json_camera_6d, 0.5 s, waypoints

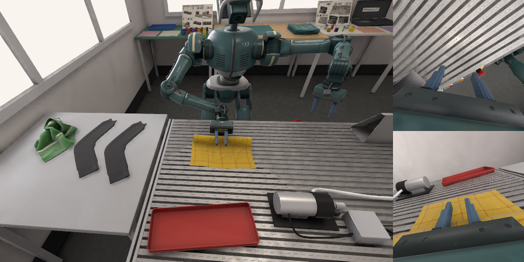R 113 55 839, -9 76 -64, -99 -4 10, 30. L 590 -90 869, 8 79 61, -59 -45 67, 62. Base. Camera 646, -4 -75 -66
{"right": {"position": [0.113, 0.055, 0.839], "rotation": [-0.051, -0.646, -0.762, -0.994, -0.037, 0.098], "gripper": 0.030}, "left": {"position": [0.590, -0.090, 0.869], "rotation": [-0.802, 0.416, -0.429, -0.592, -0.452, 0.668], "gripper": 0.062}, "base": [0.000, 0.000, 0.000]}

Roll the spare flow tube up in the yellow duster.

{"right": {"position": [0.112, 0.059, 0.823], "rotation": [-0.057, -0.644, -0.763, -0.994, -0.031, 0.101], "gripper": 0.030}, "left": {"position": [0.590, -0.090, 0.869], "rotation": [-0.802, 0.417, -0.428, -0.592, -0.452, 0.667], "gripper": 0.062}, "base": [0.000, 0.000, 0.000]}
